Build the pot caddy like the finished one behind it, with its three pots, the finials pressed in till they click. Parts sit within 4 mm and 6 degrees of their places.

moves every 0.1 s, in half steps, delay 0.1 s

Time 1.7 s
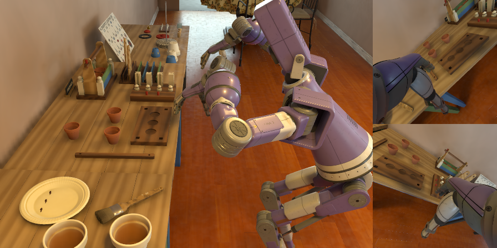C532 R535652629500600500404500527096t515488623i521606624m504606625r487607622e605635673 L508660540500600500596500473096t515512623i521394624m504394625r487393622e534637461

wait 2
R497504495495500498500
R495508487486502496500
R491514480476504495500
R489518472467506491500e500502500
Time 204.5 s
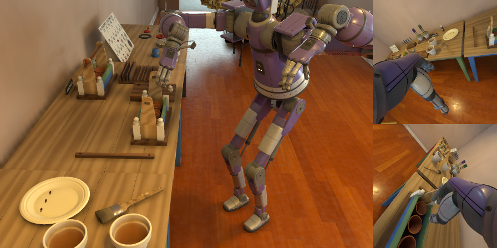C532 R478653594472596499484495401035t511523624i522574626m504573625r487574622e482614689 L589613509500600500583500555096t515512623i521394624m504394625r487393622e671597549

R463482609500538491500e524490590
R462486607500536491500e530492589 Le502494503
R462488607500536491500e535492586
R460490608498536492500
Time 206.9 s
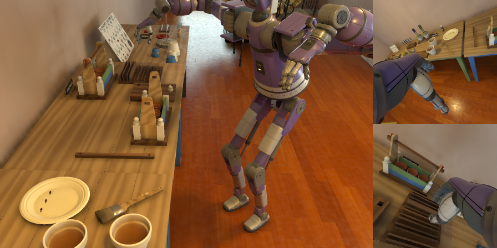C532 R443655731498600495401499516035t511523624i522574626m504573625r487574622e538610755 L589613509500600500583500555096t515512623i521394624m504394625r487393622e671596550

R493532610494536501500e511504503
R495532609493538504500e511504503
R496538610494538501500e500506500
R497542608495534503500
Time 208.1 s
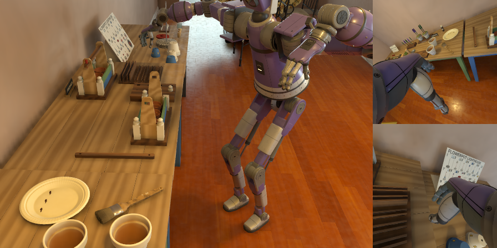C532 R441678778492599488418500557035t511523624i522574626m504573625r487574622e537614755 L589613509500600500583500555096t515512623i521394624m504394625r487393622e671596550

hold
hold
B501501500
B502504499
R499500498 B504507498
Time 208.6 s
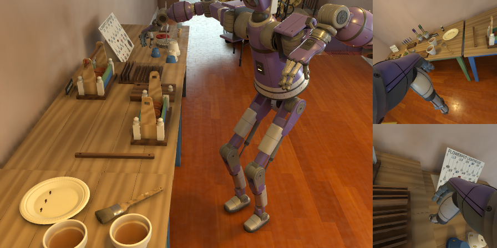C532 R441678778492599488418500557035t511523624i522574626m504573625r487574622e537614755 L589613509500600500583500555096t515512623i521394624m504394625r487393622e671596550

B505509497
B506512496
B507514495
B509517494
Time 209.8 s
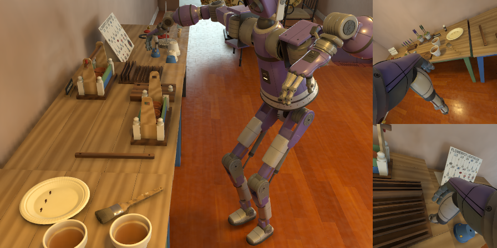C532 R451678759492599489421500562035t511523624i522574626m504573625r487574622e545614732 L584613483500600500586500550096t515512623i521394624m504394625r487393622e668596520

B518536488
B519537488
B520538487
B521539487
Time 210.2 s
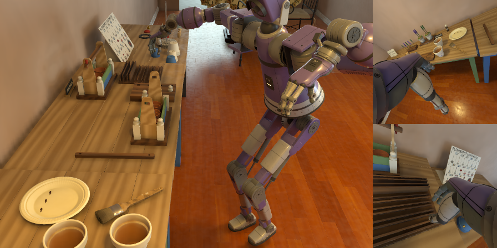C532 R457678748491599489423500564035t511523624i522574626m504573625r487574622e549614718 L580613467500600500588500547096t515512623i521394624m504394625r487393622e665596502

B521541486
B521541486
B522542486
B522541486
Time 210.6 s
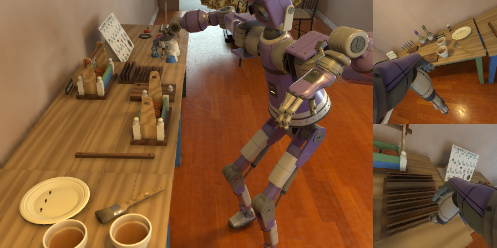C532 R463678734491599490426500567035t511523624i522574626m504573625r487574622e554614701 L574613449500600500590500544096t515512623i521394624m504394625r487393622e661596481

B522542486
B522543486
B522543486
B522541486
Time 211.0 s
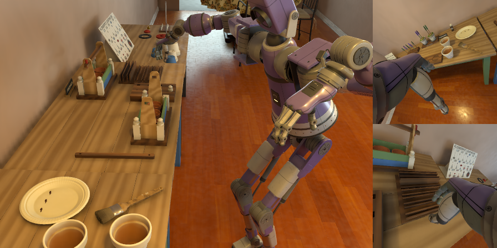C532 R468678720490599490429500570035t511523624i522574626m504573625r487574622e558614684 L568613430500600500592500540096t515512623i521394624m504394625r487393622e656596459

B522541486
B521540486
B520540487
B520539487
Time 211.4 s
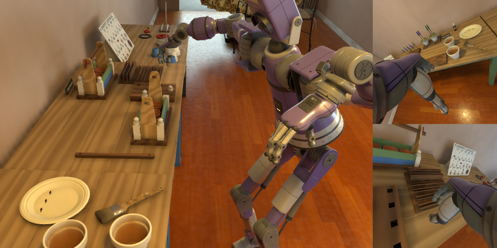C532 R473678707490599490432500573035t511523624i522574626m504573625r487574622e561614666 L561613413500600500593500536096t515512623i521394624m504394625r487393622e650596438

B520538487
B520537487
B518535489
B517533489
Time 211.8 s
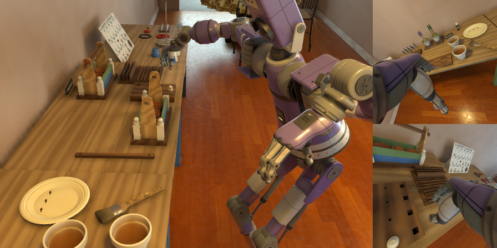C532 R477678694490599491434500575035t511523624i522574626m504573625r487574622e564614650 L554613397500600500594500533096t515512623i521394624m504394625r487393622e644596418

B516532489
B515530490
B514528491
B514526492
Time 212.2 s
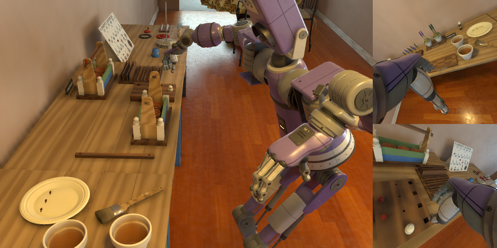C532 R480678683489599491437500577035t511523624i522574626m504573625r487574622e565614636 L549613384500600500595500530096t515512623i521394624m504394625r487393622e639596403

B512523492
B511521493
B509518494
B508516495
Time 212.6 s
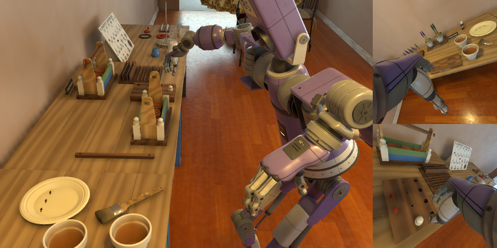C532 R481678675489599491438500579035t511523624i522574626m504573625r487574622e566614626 L544613375500600500596500528096t515512623i521394624m504394625r487393622e634596391

B507514495
B506511496
B504508497
B503505499
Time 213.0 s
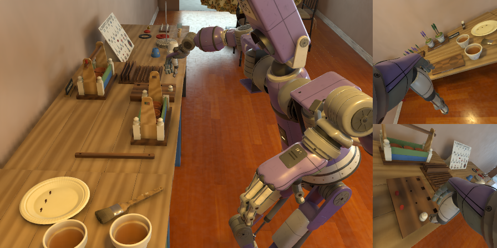C532 R482678670489599491439500579035t511523624i522574626m504573625r487574622e567614620 L541613369500600500596500527096t515512623i521394624m504394625r487393622e632596384

hold
hold
hold
hold
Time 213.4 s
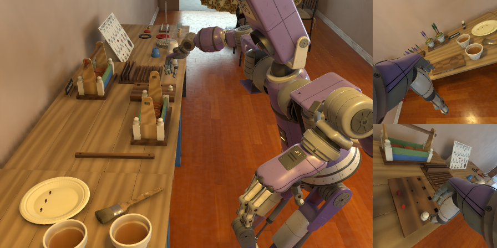C532 R482678670489599491439500579035t511523624i522574626m504573625r487574622e566614618 L541613369500600500596500527096t515512623i521394624m504394625r487393622e631596382

hold
R500500500
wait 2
R500512500t504497500
R501526497
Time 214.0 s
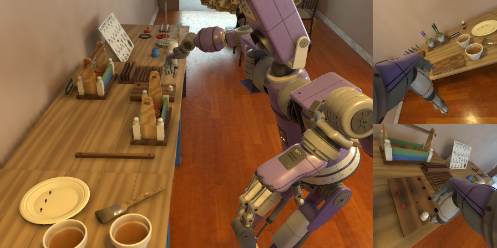C532 R482678670489599491439500579035t511523624i522574626m504573625r487574622e566614619 L541613369500600500596500527096t515512623i521394624m504394625r487393622e631596382

R500538496
R498542497
R499534498
R499524498
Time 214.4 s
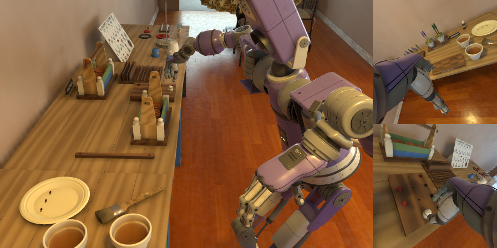C532 R482685669489599491439500579038t515520624i522574626m504573625r487574622e564614619 L541613369500600500596500527096t515512623i521394624m504394625r487393622e631596382

R500514500
R500506500
hold
hold
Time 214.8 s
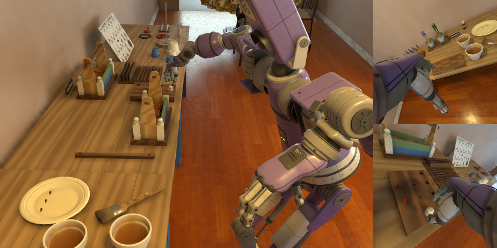C532 R482689669489599491439500579038t515520624i522574626m504573625r487574622e563615618 L541613369500600500596500527096t515512623i521394624m504394625r487393622e631596382

R499516498500498500500
R499532498
R499540498
R500534500
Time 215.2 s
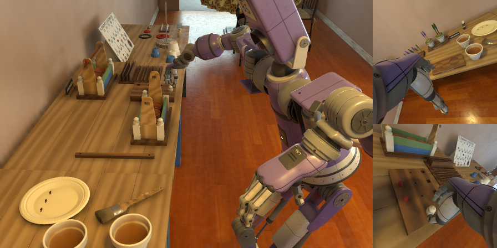C532 R482693669489599491439500579038t515520624i522574626m504573625r487574622e562615618 L541613369500600500596500527096t515512623i521394624m504394625r487393622e631596382

R500520500
hold
hold
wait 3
R501500502
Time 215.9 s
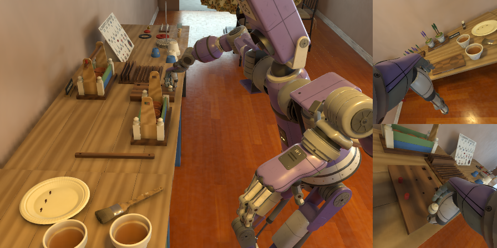C532 R482696669489599491439500579038t515520624i522574626m504573625r487574622e559616618 L541613369500600500596500527096t515512623i521394624m504394625r487393622e631596382

hold
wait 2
Rt501509501i500496501m500496501
Rt501510500i501493499m500493499
Rt501511500i501492499m500493498
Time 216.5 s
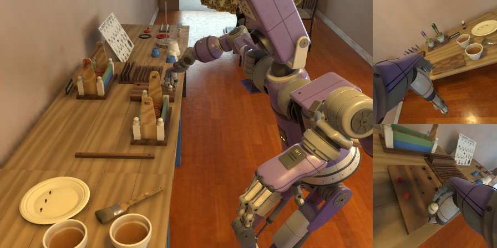C532 R482696669489599491439500579037t515521624i521573626m504573625r487574622e559616618 L541613369500600500596500527096t515512623i521394624m504394625r487393622e631596382

Rt501512499i500491498m500492498
Rt501512499i500493499m500493499
Rt502512498i499493499m500494499
Rt502515497i499493499m500493498
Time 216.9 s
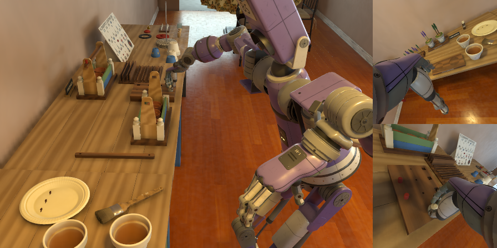C532 R482696669489599491439500579015t516534624i522564625m504564624r487574622e559616618 L541613369500600500596500527096t515512623i521394624m504394625r487393622e631596382

Rt501517495i499493498
Rt500517495
Rt498517495
hold
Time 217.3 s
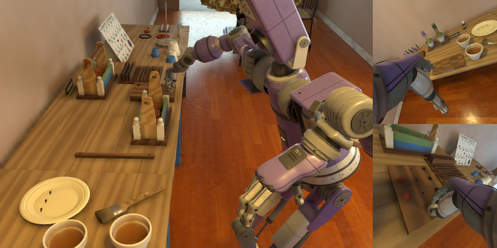C532 R482696669489599491439500579013t517536625i522564625m503564624r487574622e559616618 L541613369500600500596500527096t515512623i521394624m504394625r487393622e631596382

Rt498517494
R500498500
R500488500
R500476500
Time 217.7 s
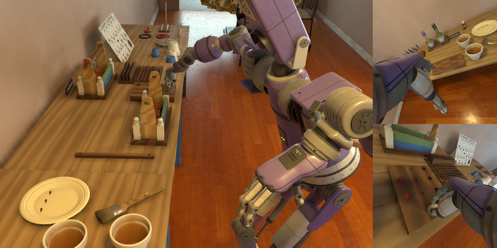C532 R482696669489599491439500579013t516536625i522564625m503565625r487574622e559616618 L541613369500600500596500527096t515512623i521394624m504394625r487393622e631596382

R500470500
R500474500
R500484500
hold
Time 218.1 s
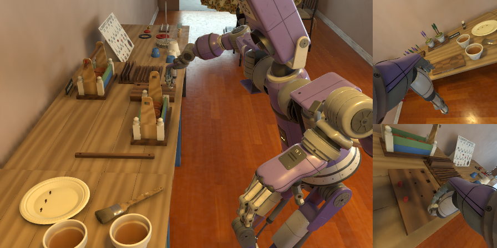C532 R482691669489599491439500579013t515537625i522564625m503565625r487574622e562615618 L541613369500600500596500527096t515512623i521394624m504394625r487393622e631596382

hold
hold
R497492490500506500500e507502501
R495482480500514500500
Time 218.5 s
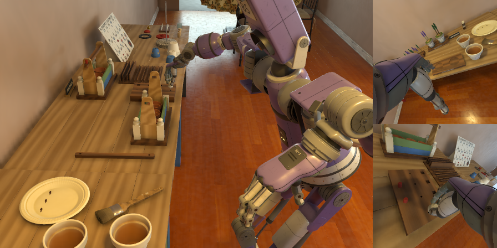C532 R482690669489599491439500579013t515537625i522564625m503565625r487574622e562615618 L541613369500600500596500527096t515512623i521394624m504394625r487393622e631596382

R493472463500522500500
R493468451501528497500
R489464440501532497500
R490464437499536498500
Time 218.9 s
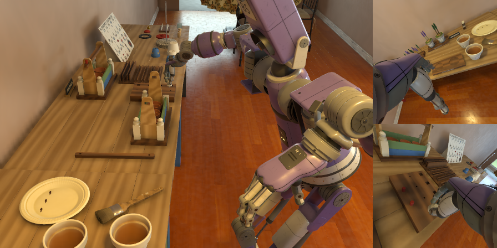C532 R481684661489599494453500588013t515537625i522564625m503565625r487574622e565613619 L541613369500600500596500527096t515512623i521394624m504394625r487393622e631596382

R493470431499538498500
R495476427499538498500e488502500
R496482424499538498500e484506500
R496486424499538498500
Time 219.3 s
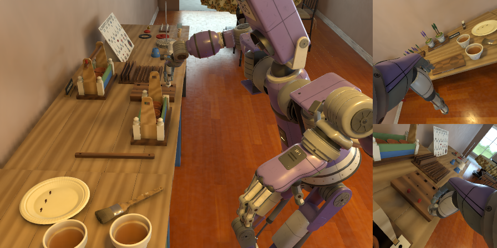C532 R479678647488599497478500597013t515537625i522564625m503565625r487574622e565612619 L541613369500600500596500527096t515512623i521394624m504394625r487393622e631596382

R493490423499536498500
R492492424498536497500
R493494431498532497500
R493498439499528498500
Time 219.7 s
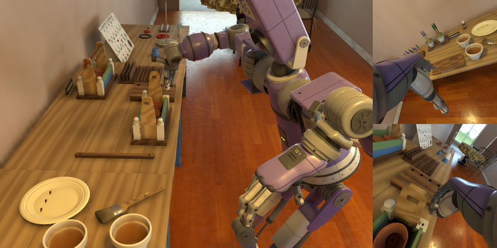C532 R478676632488599500504500600013t515537625i522564625m503565625r487574622e558613618 L541613369500600500596500527096t515512623i521394624m504394625r487393622e631596382

R494504457497520499500
R497510474497512499500
R499510489
R500504496499502498500
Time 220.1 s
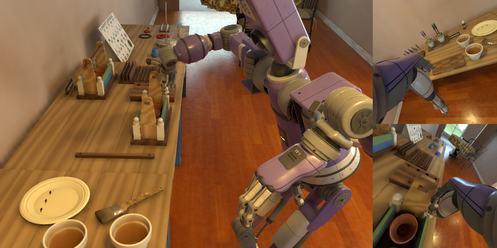C532 R477677624489599501516501599013t515537625i522564625m503565625r487574622e551613617 L541613369500600500596500527096t515512623i521394624m504394625r487393622e631596382

hold
hold
R498506501
R497512499501500502500
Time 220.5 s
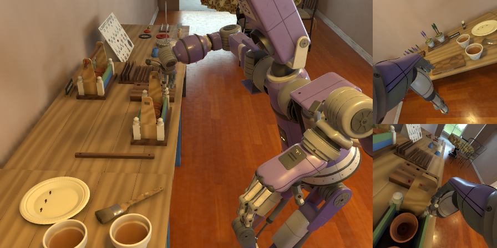C532 R477677624489599500517501599013t515537625i522564625m503565625r487574622e550613617 L541613369500600500596500527096t515512623i521394624m504394625r487393622e631596382

R497516499
R499514498
R500508500
hold
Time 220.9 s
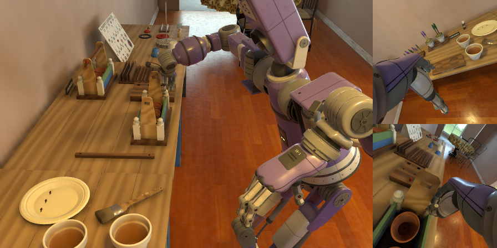C532 R477680623489599501517501599013t515537625i522564625m503565625r487574622e549613617 L541613369500600500596500527096t515512623i521394624m504394625r487393622e631596382

hold
R500508500
R500516500
R500520500
R500522500
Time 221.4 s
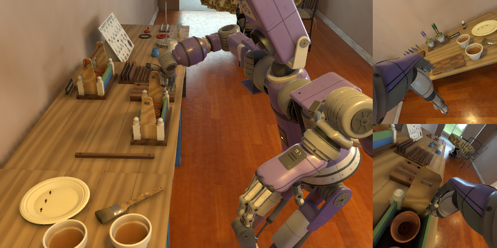C532 R477681624488599501517501599013t515537625i522564625m503565625r487574622e549613617 L541613369500600500596500527096t515512623i521394624m504394625r487393622e631596382

R501526502
R501526502
R502526499m501496499
R502524499
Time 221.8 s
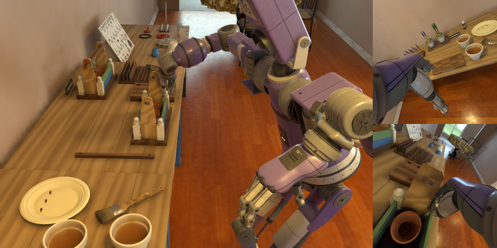C532 R477683624488599502517500599012t516537625i522562625m503565623r487574622e548613617 L541613368500600500596500527096t515512623i521394624m504394625r487393622e631596382

hold
hold
R502510499
R500500500
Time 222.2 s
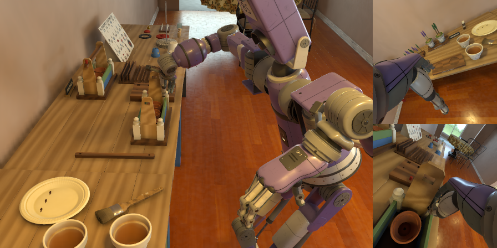C532 R477683624488599502517500599012t516537625i522562625m503565621r487574622e548613617 L541613368500600500596500527096t515512623i521394624m504394625r487393622e631596382

R500500500
hold
hold
Rt497497499i500504499m500505499
Rt497493499i499504500m500504499
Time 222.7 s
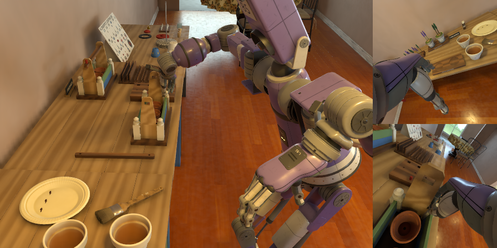C532 R477683624489599501517501599012t516537625i522563625m503566623r487574622e548613617 L541613369500600500596500527096t515512623i521394624m504394625r487393622e631596382

Rt498493499i499504500m501504499
Rt500491500i500505500m500505499
Rt498488500i500506500m500506501
Rt497492500i500504500m500504502
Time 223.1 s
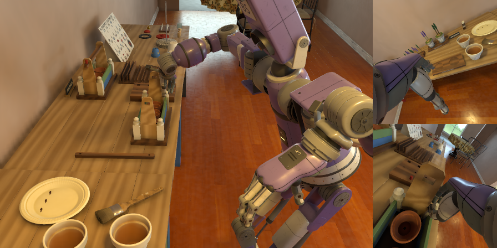C532 R477683624489599501517501599024t514530624i521568625m504571622r487574622e548613617 L541613369500600500596500527096t515512623i521394624m504394625r487393622e631596382

Rt497496500i500502501m501500502
Rm501499502
hold
hold
Rm500500501
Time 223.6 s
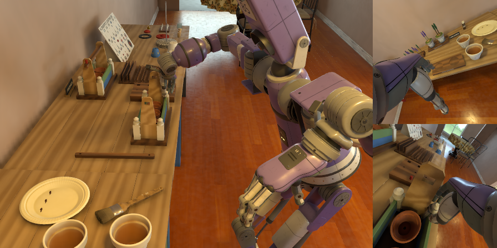C532 R477683624489599501517501599035t511523624i522572625m504574625r487574622e548613617 L541613369500600500596500527096t515512623i521394624m504394625r487393622e631596382

hold
R500496500t504498500i499502500
R500480500
R500460500
R502452496
R509458488
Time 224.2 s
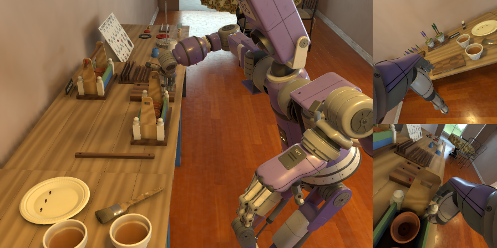C532 R477679624488599501517501599038t515521624i521573625m504574625r487574622e549613617 L541613369500600500596500527096t515512623i521394624m504394625r487393622e631596382

R521476465e515506506
R526494441
R509506419499498498500
R482508404
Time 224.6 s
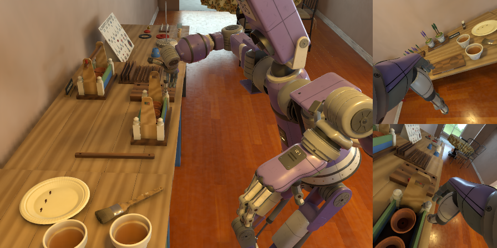C532 R481673617488599501517501599038t515521624i521574625m504574625r487574622e552613617 L541613369500600500596500527096t515512623i521394624m504394625r487393622e631596382

R448504408498496497500
R421498421500496496500
R404494432500496496500
R400492437500494496500e396498446
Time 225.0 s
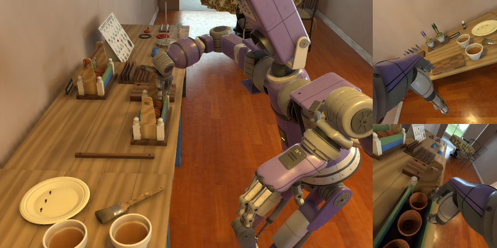C532 R472674599490600500514501599038t515521624i521574625m504574625r487574622e536614613 L541613369500600500596500527096t515512623i521394624m504394625r487393622e631596382

R401490439e405492441
R400490437499496498500
R404494437501496497500
R408496431501494497500
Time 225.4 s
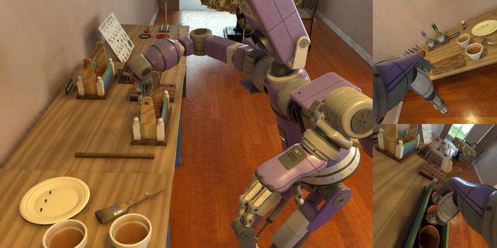C532 R452672587493600500511501599038t515521624i521574625m504574625r487574622e515613601 L541613369500600500596500527096t515512623i521394624m504394625r487393622e631596382

R413500420501494497500
R425504412
R443512404501496497500e440506403
R459522395501494497500e450508404
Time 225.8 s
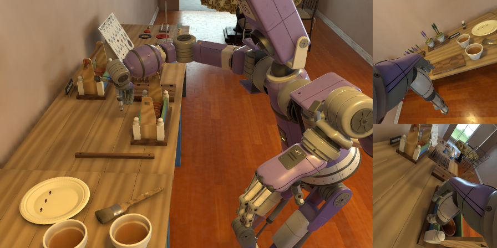C532 R434672571496600500508501600038t515521624i521574625m504574625r487574622e499614582 L541613369500600500596500527096t515512623i521394624m504394625r487393622e631596382

R476532392
R488544394500496500500
R498558400499496498500
R505570412501494497500
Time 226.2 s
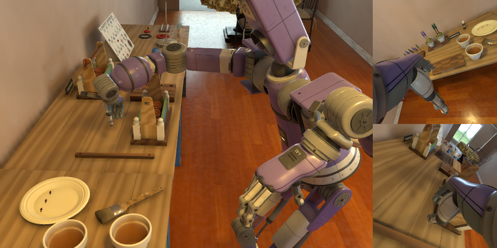C532 R428678549498600500505500600038t515521624i521574625m504574625r487574622e490618563 L541613369500600500596500527096t515512623i521394624m504394625r487393622e631596382

R508578433501494497500
R508576457
R507566475e502530467
R503546489e502518478
